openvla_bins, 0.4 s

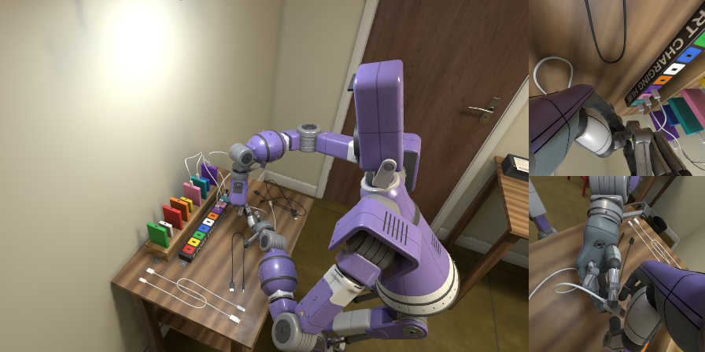R -88 114 1260, -4 49 87, -13 86 -49, 16, tips 17 25 106, 17 69 107, 6 43 72, -10 41 64. L -70 117 1252, -42 -82 39, 3 -45 -89, 2, tips 15 -39 123, 23 -55 125, 8 -56 124, -10 -42 56. Base. Camera 1049, 8 -74 -66

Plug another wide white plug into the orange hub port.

126 125 125 128 128 128 43 128 128 128 128 128 128 128 128 128 128 128 128 128 128 128 128 128 128 0 128 128 128 128 128 128 128 128 128 128 128 128 128 128 128
